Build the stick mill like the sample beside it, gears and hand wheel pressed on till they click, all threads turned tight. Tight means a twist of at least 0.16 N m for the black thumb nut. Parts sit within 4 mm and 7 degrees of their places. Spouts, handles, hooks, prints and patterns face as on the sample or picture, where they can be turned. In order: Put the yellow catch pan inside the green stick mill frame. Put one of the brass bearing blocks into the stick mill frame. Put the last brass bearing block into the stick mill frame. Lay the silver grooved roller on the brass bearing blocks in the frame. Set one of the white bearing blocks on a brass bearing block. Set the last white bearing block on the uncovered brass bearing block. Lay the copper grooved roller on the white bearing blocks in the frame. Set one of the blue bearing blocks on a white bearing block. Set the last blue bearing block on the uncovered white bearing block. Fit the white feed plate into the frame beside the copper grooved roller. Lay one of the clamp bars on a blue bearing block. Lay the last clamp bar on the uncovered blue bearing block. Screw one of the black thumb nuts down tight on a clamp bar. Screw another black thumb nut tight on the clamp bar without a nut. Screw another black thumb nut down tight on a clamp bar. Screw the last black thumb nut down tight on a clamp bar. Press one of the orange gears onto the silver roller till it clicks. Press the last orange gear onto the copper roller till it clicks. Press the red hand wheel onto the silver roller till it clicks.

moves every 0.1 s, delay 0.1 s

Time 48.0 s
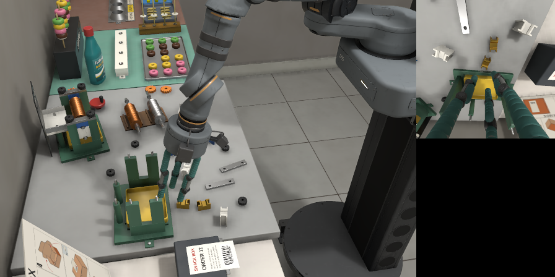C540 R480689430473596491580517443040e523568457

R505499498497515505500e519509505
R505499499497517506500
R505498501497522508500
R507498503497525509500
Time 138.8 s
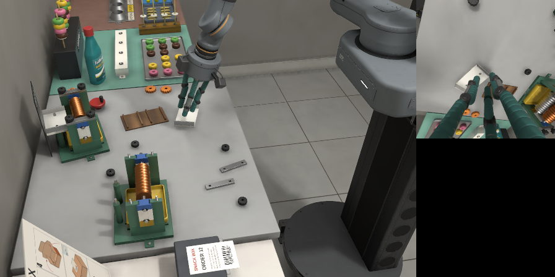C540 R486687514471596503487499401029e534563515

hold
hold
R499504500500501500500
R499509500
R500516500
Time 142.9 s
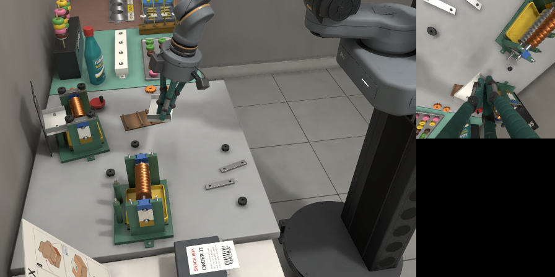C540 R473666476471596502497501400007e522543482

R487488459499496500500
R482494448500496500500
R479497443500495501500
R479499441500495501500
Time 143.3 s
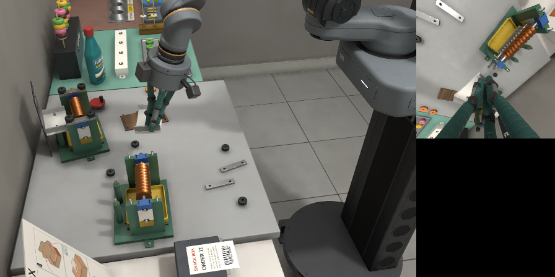C540 R466661457472596499503500400007e524545473

R479499441500495501500
R479499442500495501500
R479500443500495502500
R480501446499496502500
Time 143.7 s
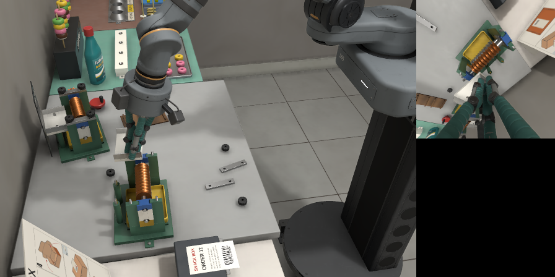C540 R458661435472596498509500400007e520554457

R484505457499497502500
R488510469499498501500
R493516483500498501500
R496520494500499501500
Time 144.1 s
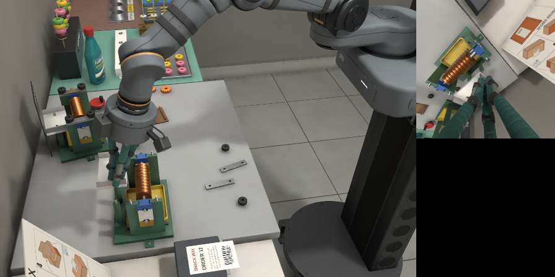C540 R450665414472596496514500401007e517566445

R498520499
R500518500
R500513500
R500508500
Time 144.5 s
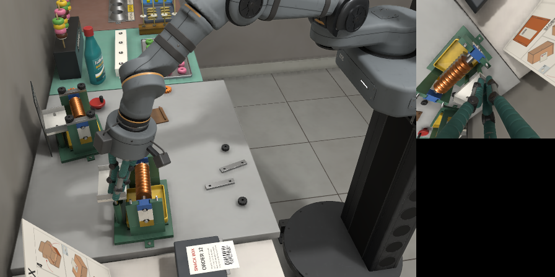C540 R450674414471596496515500401007e515572443

hold
hold
hold
R500500500
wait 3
R501500500
R503500501499500500500
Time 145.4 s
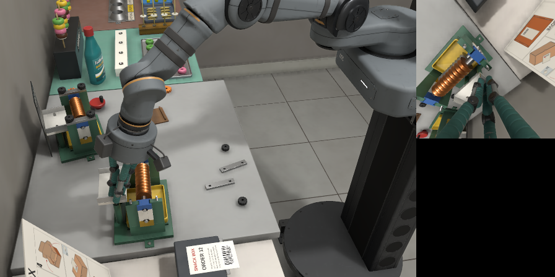C540 R450675414471596496515500401007e515574443

R504500501499499500500
R504501501499499499500
R502503499
R501506500
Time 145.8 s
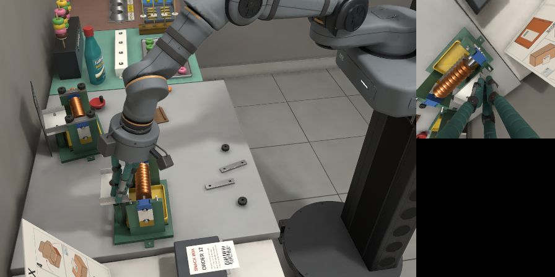C540 R451675414471596494516499401007e515573444

R500507500
R501507500
R501506500
R501504500
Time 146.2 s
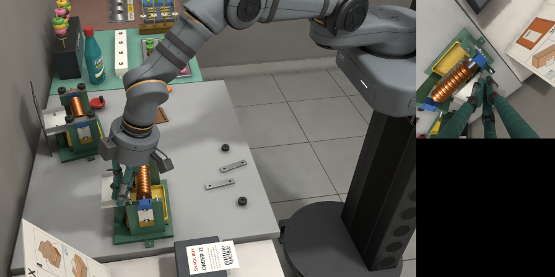C540 R451678414471596494516498401007e514574443

R501502500
hold
hold
R501500500499500500510
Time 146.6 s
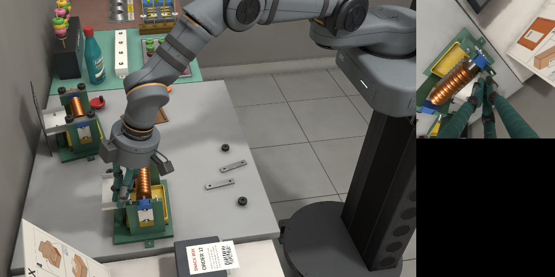C540 R451680414471596494516498401007e514575443

hold
hold
hold
hold
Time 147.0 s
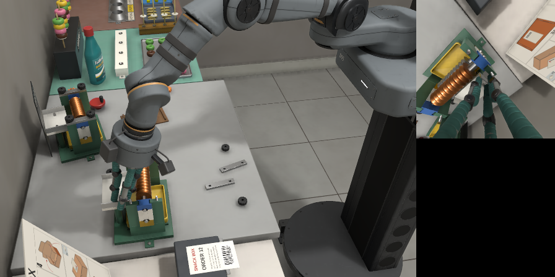C540 R452680414471596493516498401017e514575444

hold
R500495500
R500488500
R502478502
R507472506501499499528
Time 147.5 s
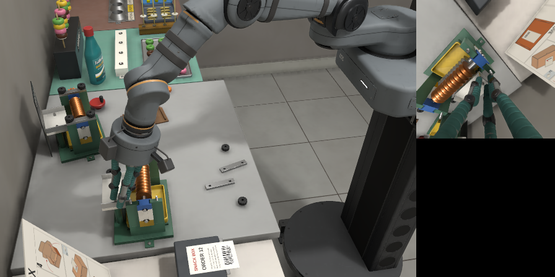C540 R451677414471596493516498401017e515573444

R516473513501498498500
R526481521501497497500
R535495529501496495500
R542508534502495494500
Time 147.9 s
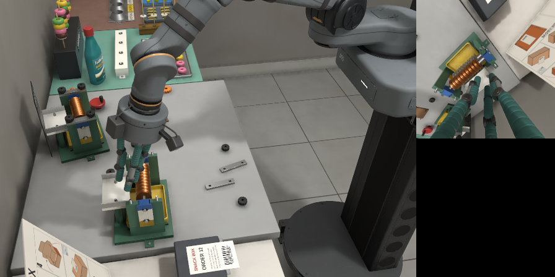C540 R458667419473596493518498402028e519560449

R546516537503494494500
R546519537503494493500
R546520537502495493500
R546520538502495494500
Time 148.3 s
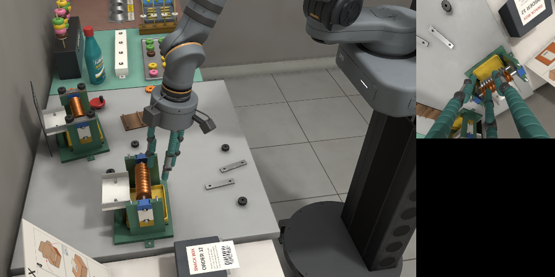C540 R477672434482598494526499404045e522552457

R546519538503494494500
R546519537503494493500
R543519534503495494500
R540518533503495494500e501508515
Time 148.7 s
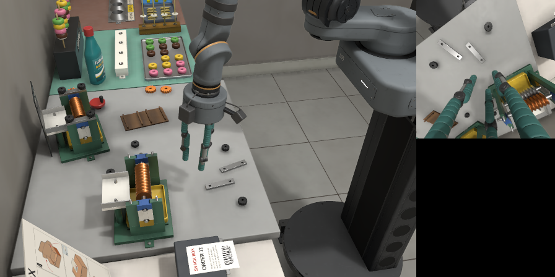C540 R495679448489599496534500406045e522551463

R539516531503495495500e507512518
R537515530502496495500
R530513523501497496500
R518509514501498497500
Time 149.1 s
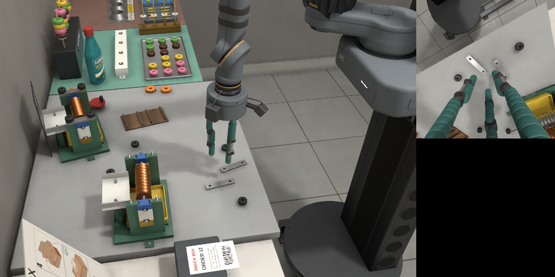C540 R515687464498600499541500409045e525555470

R510504507
hold
hold
hold
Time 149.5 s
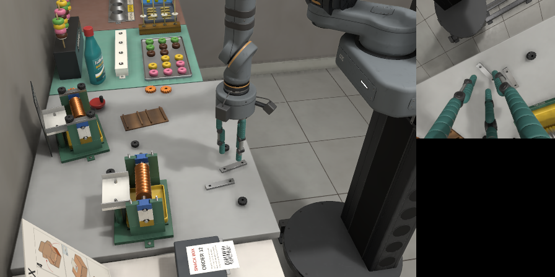C540 R520689468500600500543500410045e527557473

hold
R500504500
R500509500
R500516501
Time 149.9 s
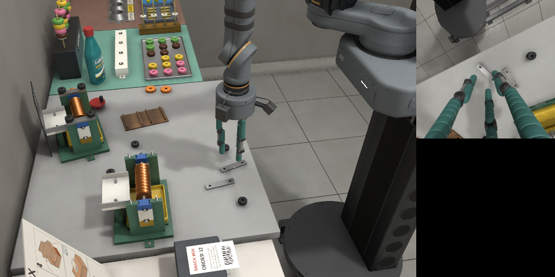C540 R520690467500600500543500410045e526558473

R499521500
R499521500500499501500
R500518500
R500511500
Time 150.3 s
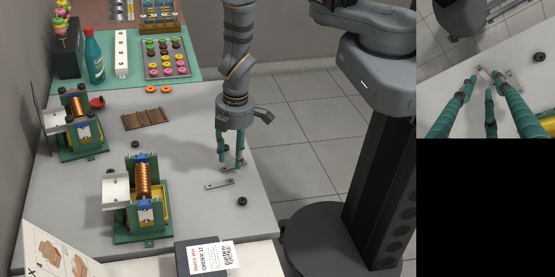C540 R520698468500600501543500410045e527566473

R500505499499500500500
R499502499
hold
hold
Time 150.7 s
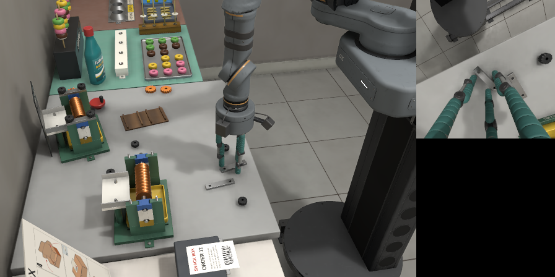C540 R520702468500600500544500410045e527569473

R501500500500500500476
R500500500
hold
hold
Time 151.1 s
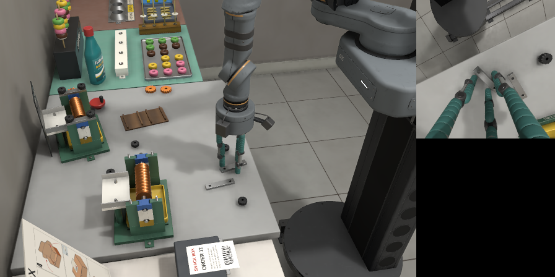C540 R520702468500600500544500410039e527569473

hold
hold
hold
R500500500500500500493
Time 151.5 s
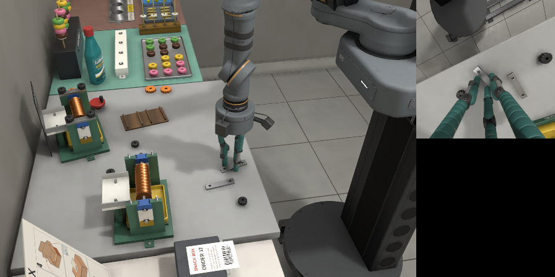C540 R520702468500600500544500410026e527569473

hold
hold
hold
hold
R500496500
